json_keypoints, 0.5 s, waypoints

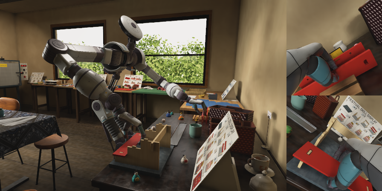R 400 -588 76, 4 -4 -100, 100 1 4, 62, tips 21 17 153, 29 99 154, 6 99 155. L 742 258 72, 45 0 -89, -89 1 -45, 7, tips 22 -42 153, 30 -69 155, 6 -70 155. Base. Camera 802 -1536 496, -34 93 -15, 94 34 1
{"right": {"points": [395.4, -583.1, 196.2, 359.5, -589.0, 74.7, 441.1, -587.9, 78.1], "thumb": [21.1, 17.0, 152.6], "index": [29.5, 99.1, 154.4], "middle": [5.5, 99.2, 154.8]}, "left": {"points": [688.4, 258.0, 179.6, 730.4, 258.0, 66.4, 754.2, 257.8, 78.4], "thumb": [21.5, -42.4, 153.3], "index": [29.8, -69.0, 155.2], "middle": [5.8, -69.9, 154.7]}, "base": [0.0, 0.0, 0.000]}

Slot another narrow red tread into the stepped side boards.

{"right": {"points": [395.4, -583.0, 195.7, 367.0, -589.0, 74.6, 433.8, -588.1, 77.4], "thumb": [21.0, 25.5, 152.1], "index": [29.4, 93.5, 154.4], "middle": [6.0, 95.2, 154.3]}, "left": {"points": [688.4, 258.1, 188.5, 733.5, 258.0, 76.9, 751.3, 257.9, 85.8], "thumb": [22.6, -58.8, 148.0], "index": [29.3, -58.5, 150.6], "middle": [5.8, -64.7, 152.1]}}
